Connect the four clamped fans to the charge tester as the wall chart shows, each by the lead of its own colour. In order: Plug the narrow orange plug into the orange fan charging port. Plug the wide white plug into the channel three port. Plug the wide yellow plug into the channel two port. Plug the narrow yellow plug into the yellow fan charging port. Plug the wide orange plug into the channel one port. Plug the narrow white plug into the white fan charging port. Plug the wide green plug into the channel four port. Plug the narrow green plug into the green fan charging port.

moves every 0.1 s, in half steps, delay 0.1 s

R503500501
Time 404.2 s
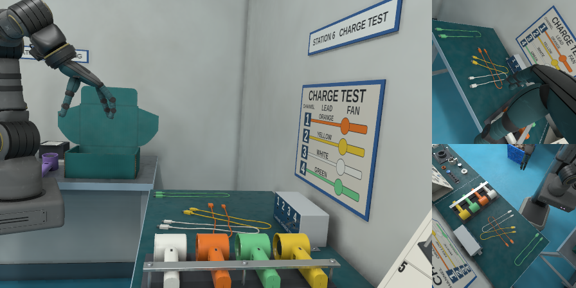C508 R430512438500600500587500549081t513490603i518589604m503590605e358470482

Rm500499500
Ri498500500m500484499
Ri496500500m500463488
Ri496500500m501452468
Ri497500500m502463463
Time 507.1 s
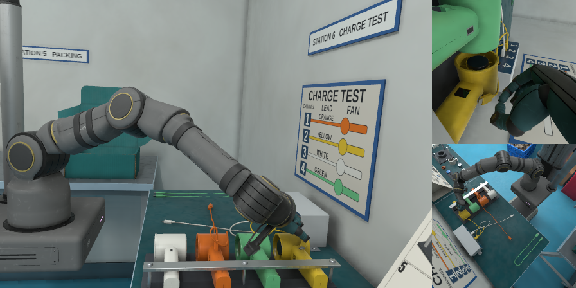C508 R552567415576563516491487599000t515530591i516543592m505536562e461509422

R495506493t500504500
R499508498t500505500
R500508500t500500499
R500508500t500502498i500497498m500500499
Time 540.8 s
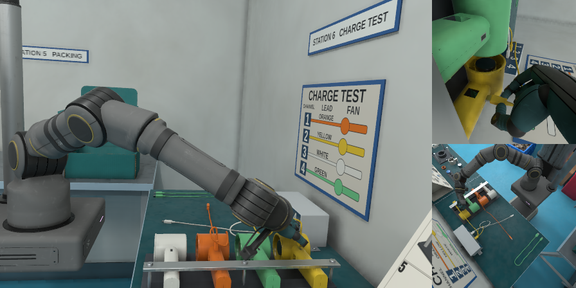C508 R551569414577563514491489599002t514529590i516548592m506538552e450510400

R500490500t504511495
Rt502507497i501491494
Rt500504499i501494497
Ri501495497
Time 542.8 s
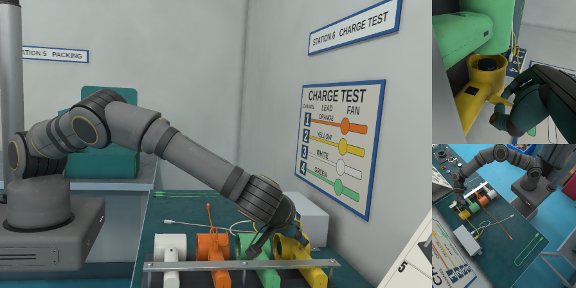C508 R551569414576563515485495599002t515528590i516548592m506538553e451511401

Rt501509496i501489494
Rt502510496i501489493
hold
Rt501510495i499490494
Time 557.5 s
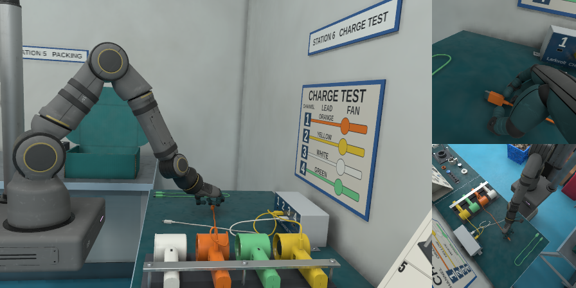C508 R501583504498582558600500503008t515524589i515554590m505537562e436482457

R494502506t500498501
R499506503
R504506501
R509504501
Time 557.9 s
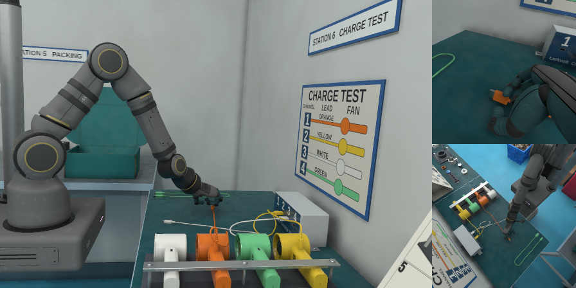C508 R500584505499582558600500503011t515522590i515555591m505537563e435482458

R513506500i499501501
R515506499i499502501
R513510500
R510512499
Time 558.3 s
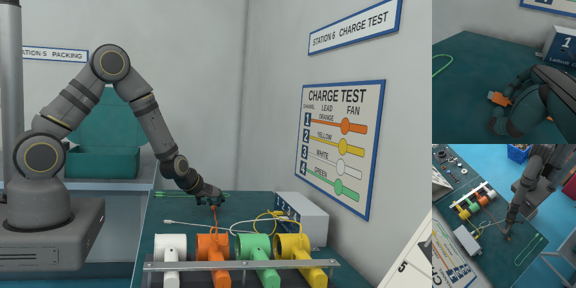C508 R503584506499582558600499503011t515522590i514556591m505537563e437483458

R510510499
R512508498
R512506498
R513504500
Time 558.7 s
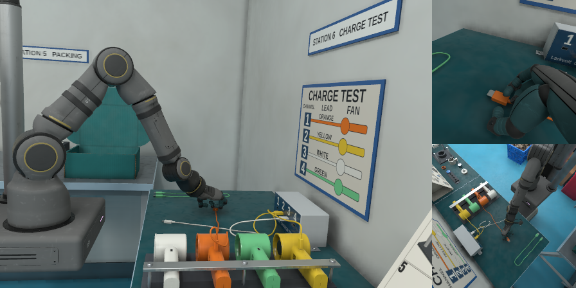C508 R504586506498582558600500503011t515522590i514556591m505537563e439484459

R513504500
R513508500
R510512499i500501501
R506514498
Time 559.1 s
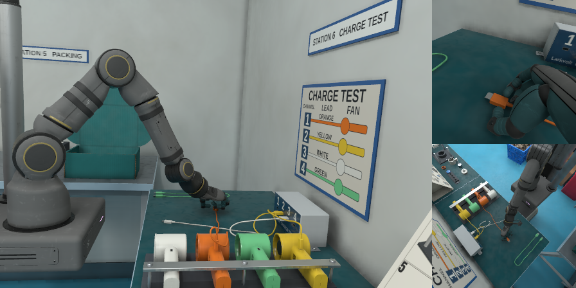C508 R506587506499581558600499503010t515522590i515554590m505537563e440485459

R504514499
Ri499504503
Ri498505504
Ri498506505
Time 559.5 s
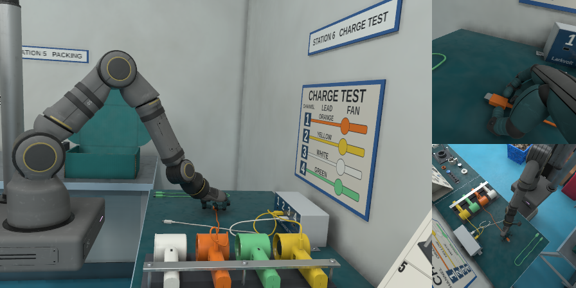C508 R507587506499581558600499503010t515522590i516553589m505537563e440486459

Ri498507505
Ri498508506
R499508498i497509506
R501500497i497510506
R504500499i497510506
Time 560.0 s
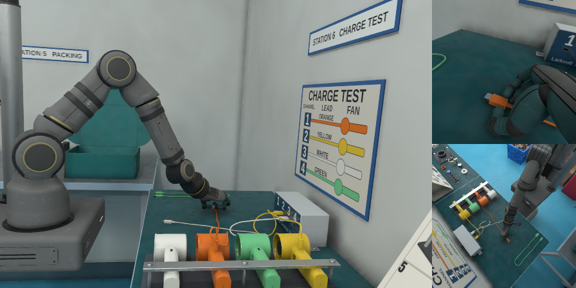C508 R507587506499581558600499503010t515522590i515553590m505537563e440486459

R506504498i497509505e507502491
R506504500501500502500i500499499
R501508497i501496497
Ri501495497
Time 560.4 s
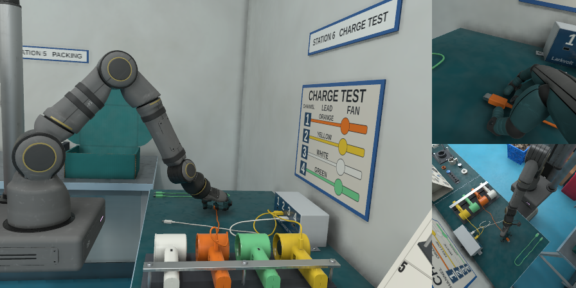C508 R507587506498582558600500503014t515522590i513561594m505537563e441486458

R497506499i501496498
R497504499i501497499
Ri500497499
Rt499499500
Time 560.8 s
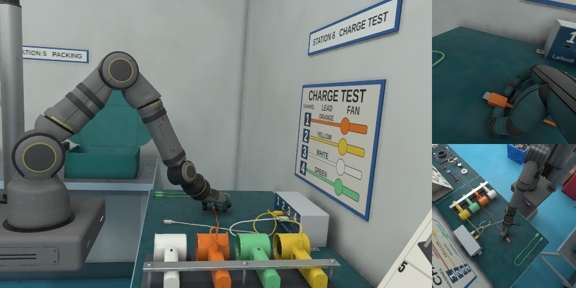C508 R507588506498582558600500503011t515523590i515556591m505537563e442486458

Rt499503499i500496499m500500498
Rt500506498i501494498m500500497
Rt500505499i501496499
Rt500503500m500500497
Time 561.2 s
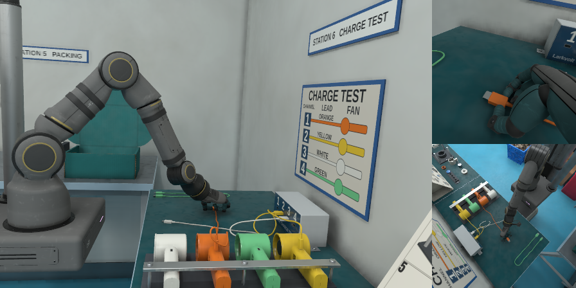C508 R507588506498582558600500503006t515526589i515552590m505537560e442487459

Rt499498502i499502502m500500497
R502502499m500500498
Rm500500501
Ri500501500m500500502
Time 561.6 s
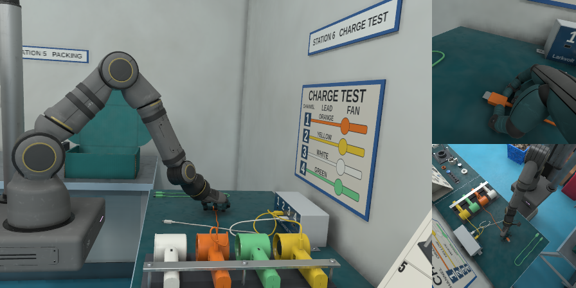C508 R507588506498582558600500503007t515525590i515553591m505537558e442487459

R500504500
hold
Ri500502500m500500502
Rt499498501i499503501
hold
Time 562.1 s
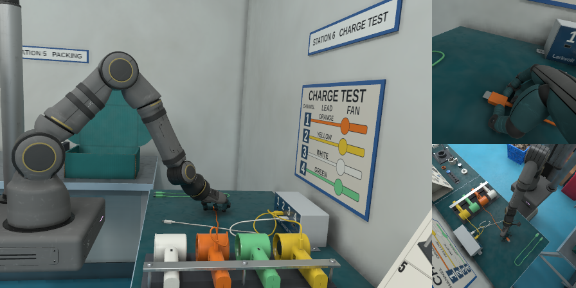C508 R507588506498582558600500503007t515525590i515554591m505536560e442487459

Rt500501500i500497500
Rt500504499i501495499m500500498
Rt500506498i501493498m500500497
hold
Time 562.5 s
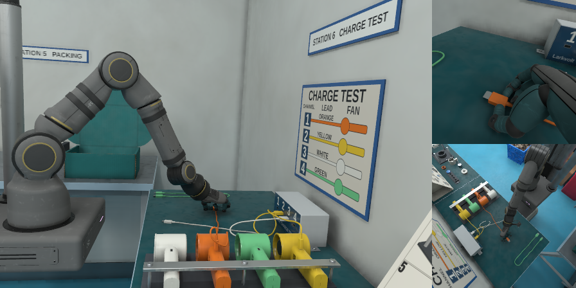C508 R507588506498582558600500503005t515527589i515552591m505536560e442487459

Rm500500497
hold
Rm500500497
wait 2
R499500498m500500498
R499496498
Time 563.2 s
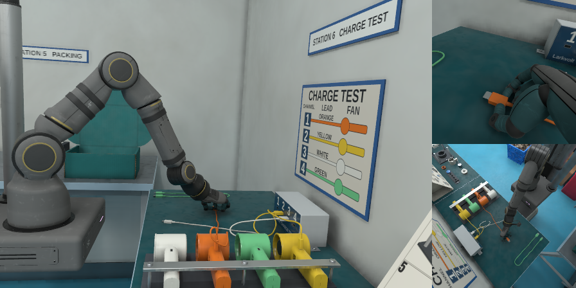C508 R507588506498582558600500503005t515527589i515552591m506537555e442487459

R500490500
R502484499m500501499
R502478499t500502500i500497499
R501476497t500501500m500501501
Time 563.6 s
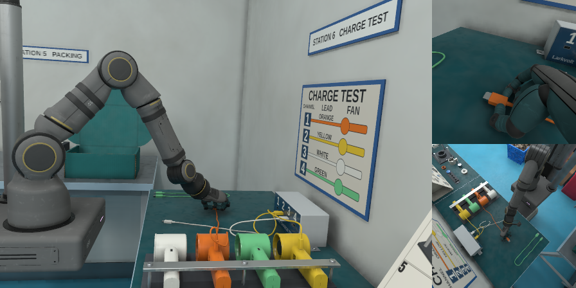C508 R507587506498582558600500503005t515527589i515552591m506537554e441486458

R499474498m500500502
R500480500
Ri500498499
hold
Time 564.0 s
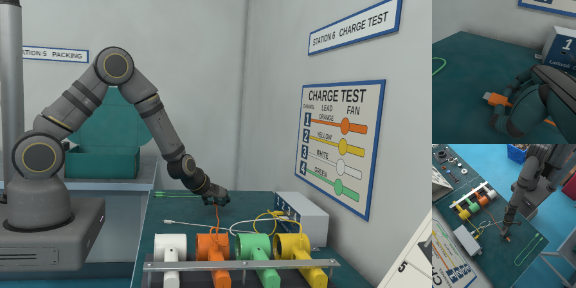C508 R507583506498582558600500503006t515526590i515552591m505537555e439484456

hold
hold
R499484498t501503499i501497499m500500501
R499468498t501504499i501496499m500500499
R501438497
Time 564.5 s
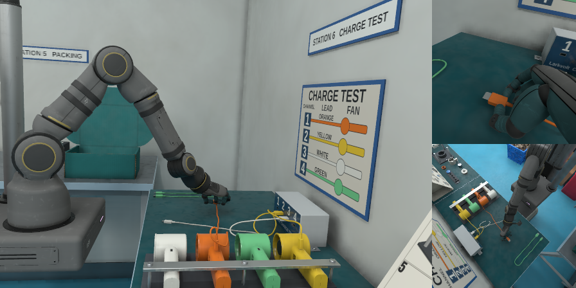C508 R507582506498582558600500503005t515526590i515552591m505537555e438483455

R503416497500502500500t500505499i500495498m500500498
R512402487499510503500
R525404474498522505500
R545418453494542508500i501495498m500501499
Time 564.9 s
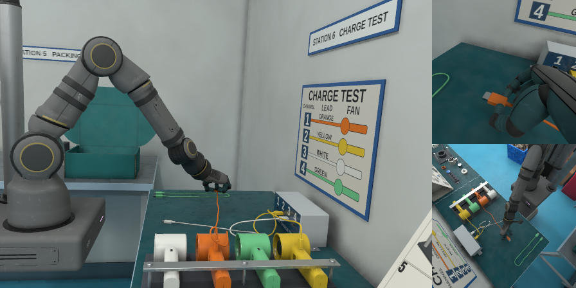C508 R507571505498582558600501502005t515527590i515551592m506537554e433478451

R560436435493560511500
R567456426491572511500
R567468426491578510500t501506498i501494497
R562478434491582505500t501507497i501493496
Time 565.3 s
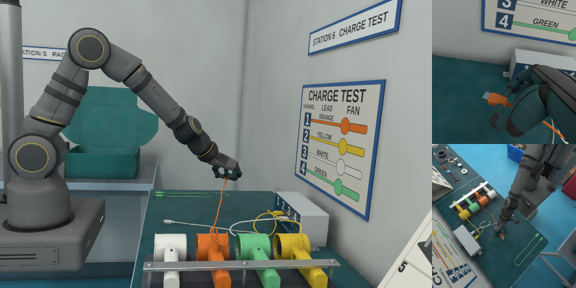C508 R517559495512584553595506469005t515527590i515551592m505538553e428476447

R552484444494586502500t501508497i501492496
R541494454495586498500t501509496i502491495e516520554
R532500465497586492500t501510495i502490494
R521506476499586490500i502489494
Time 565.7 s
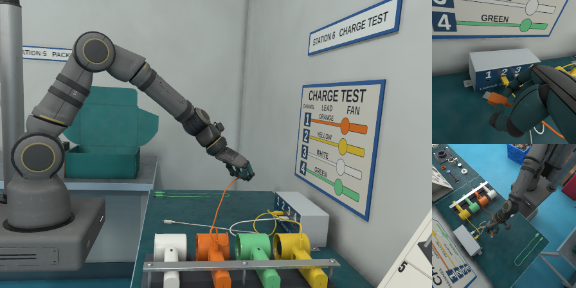C508 R526557485532586540570506429005t515527590i515551592m505538553e430478455

R515510482500584489500
R511518488502580489500
R511528494505574490500
R518548498504556492500
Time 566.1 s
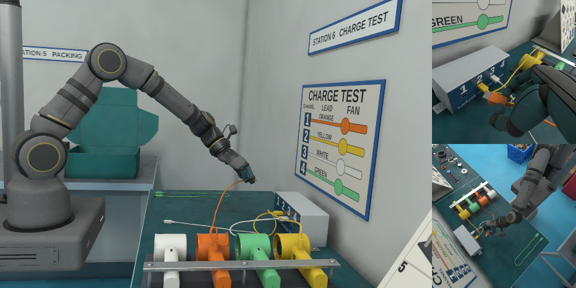C508 R529558482550584523536504407005t515527590i515551592m505538553e434483461

R528568503502538495500
R537582504501522496500
R542582505
R542570505
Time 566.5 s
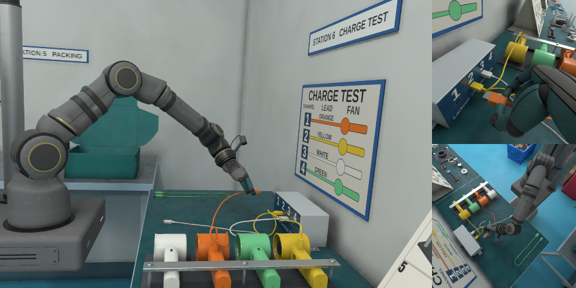C508 R535569482557581510510505401005t515527590i515551592m505538553e444496470

R539552503
R533532503
R524518502t501507497i502492496
Rt501504498i501495497
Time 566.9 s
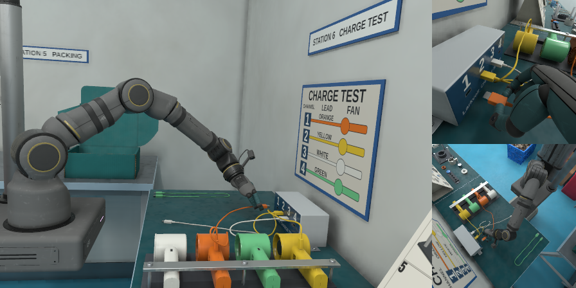C508 R540577483558581509509505400005t515527590i515551592m505538553e449502472

hold
R502502499
Ri501495498
hold
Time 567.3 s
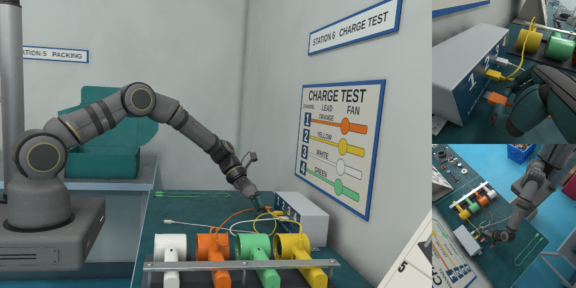C508 R542578483558581509509505401005t516527590i515551591m505538553e450504472

hold
R504498499500498500500
R508496499501496502500
R513496500501494502500
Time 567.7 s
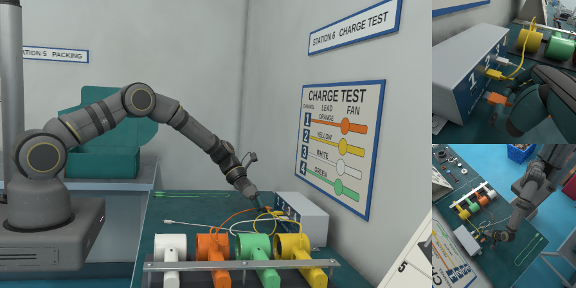C508 R542579483558581509509505401005t516527590i515551592m505538553e450504472

R513494502501492502500
R513496502
R513496500500494500500
R513498500
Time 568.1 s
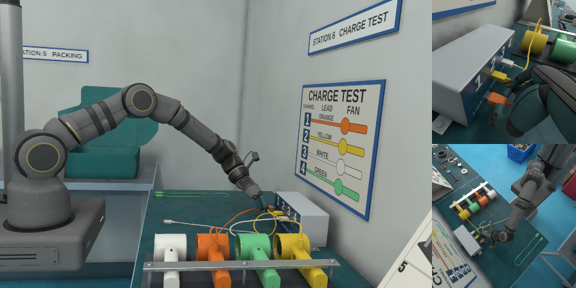C508 R544578484557582511513505401005t516527590i515551592m505538553e451504471

R511498500
R511498500
R509498501
R509498501
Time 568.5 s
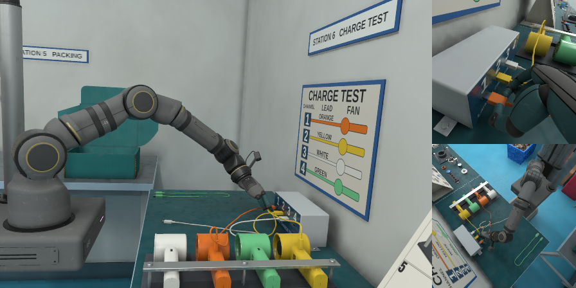C508 R546578484557582512514505401005t516527590i515551592m505538553e451505471

R509500501t500505499i501494497
Rt500506498i501493496
Rt501507498i501492496
Rt502508497i502491495
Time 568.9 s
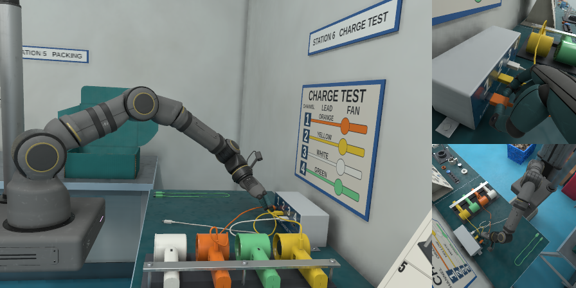C508 R547578484557582512514505401005t514527590i515551591m505538553e452506471

Rt502509497i502490495
Rt502510496i502489494
R504498501
Rt502516492i503485490
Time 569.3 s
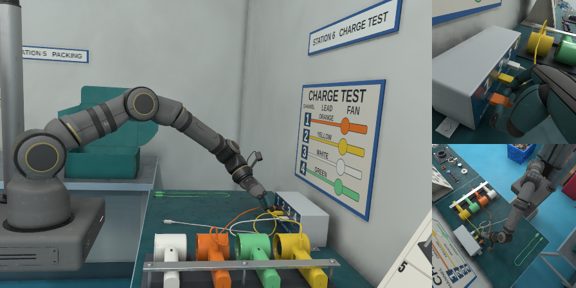C508 R547578484557581512514505401005t514527590i515551591m505538553e452506471

R507496502t503520489i504481487
R509496501i504480486
R510496503t503520488i504480486
R510498505t504520488
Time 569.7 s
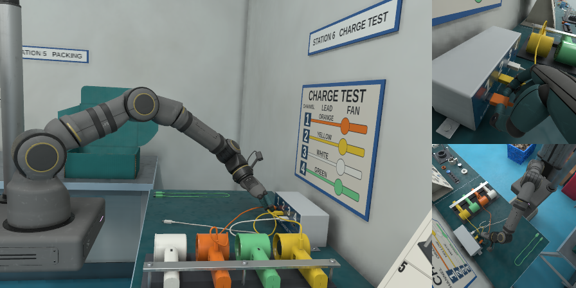C508 R547578484557582512514505401005t514528590i516552592m505538553e452507471

R510500505
R510504505
R512506504
R513506506
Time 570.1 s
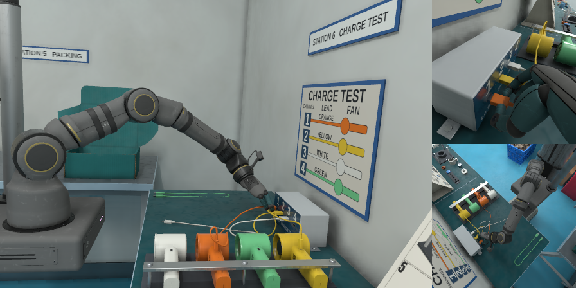C508 R547578484557582512514505401005t514528590i515552592m505538553e453507471

R512502504
R512496504
R512492504
R515492506
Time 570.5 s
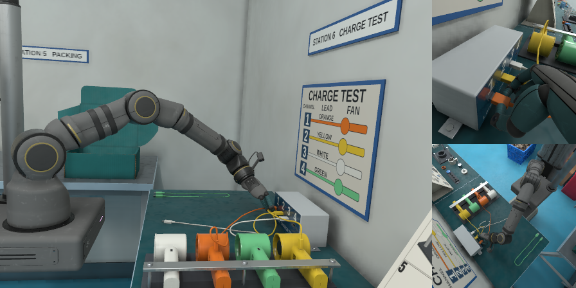C508 R548578485557582512514505401004t514528590i515552592m505538553e453508471

hold
R513496506
R513498506
R511502507
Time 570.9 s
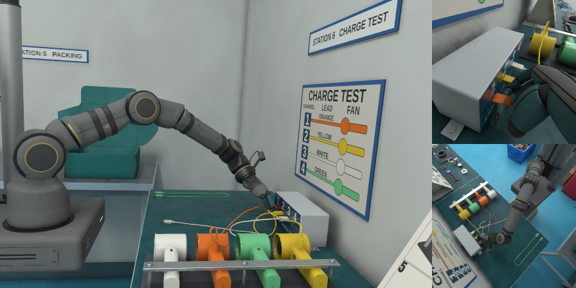C508 R549578485557582512514505401004t513529589i515552592m505538553e453509471

R511504507t505519490i505479484
hold
R508498506
hold
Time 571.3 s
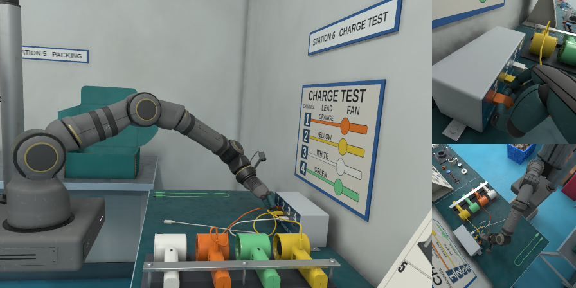C508 R549578485557582512514505401004t514529590i515552592m505538553e454510471

hold
R502500499500500500500
hold
hold
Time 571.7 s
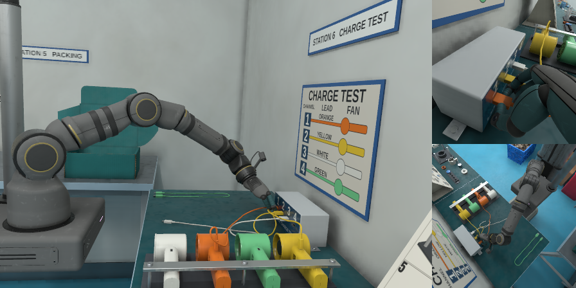C508 R549578485557581512514505401004t514529590i515552592m505538553e454509471

hold
R502500499
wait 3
Rt505518490i505480485
R503498501t502509496i502489494
R505496502t500499500i500499500
R506496504500498500500i500501500
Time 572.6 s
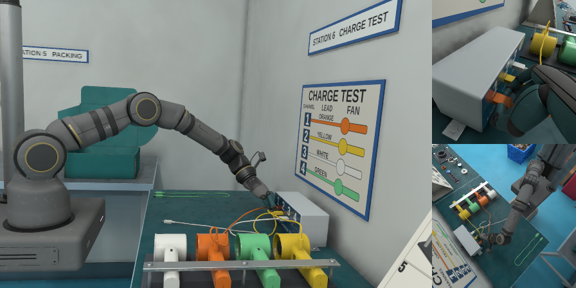C508 R549578485557582512513505401004t514528590i515552592m505538553e454509471

Rt500498500i500502500
Rt500498500i500502499
Rt500497500i500502499
Ri500502500
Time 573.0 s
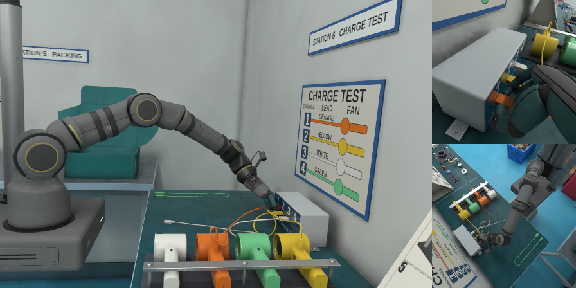C508 R550578486557582512514505401008t514526590i514555592m505538553e454510471

hold
Ri500501500
R497498499
R493494498i500499500
R488486496t500499500i500499500m500499503
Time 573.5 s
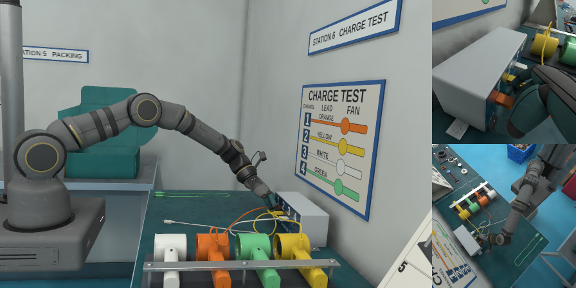C508 R550578486557582512514505401011t514524590i514557592m505538553e454509471

R481470494m500499504
R475452494m500499504
R468434499501494496500m500499504
R460426506500484489500m500499504
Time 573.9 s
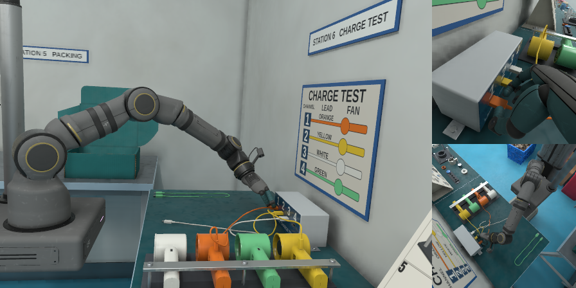C508 R547574485557581512515505401011t514524590i514556592m505537556e452505470

R451430517499470479500m500500504
R442442529498456471500t501499501m500500503
R437458532497446467500
R435474533495440468500m500500501
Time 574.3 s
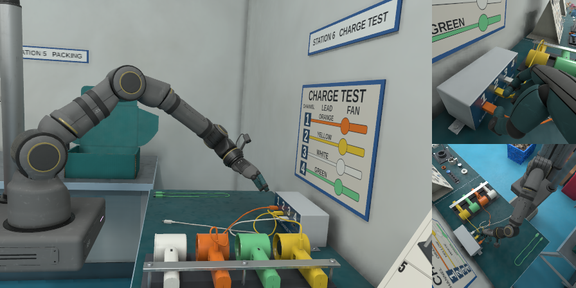C508 R539561489564574522532501405011t514523590i514556592m505536561e438489468

R440488529495442472500m500500501
R445498523494446477500
R449504518491448480500
R454510514490450482500
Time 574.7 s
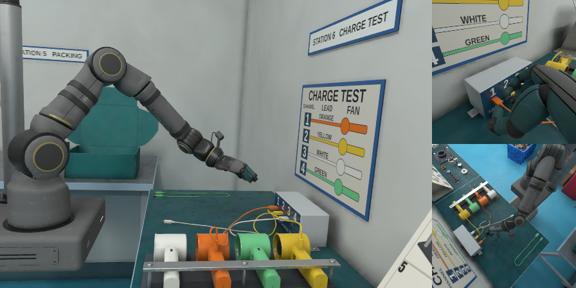C508 R531559493565565539557492418011t514522591i514556592m505536562e430483466

R455514511488450485500
R456518507488450485500
R456522502487446488500
R456524501486444490500
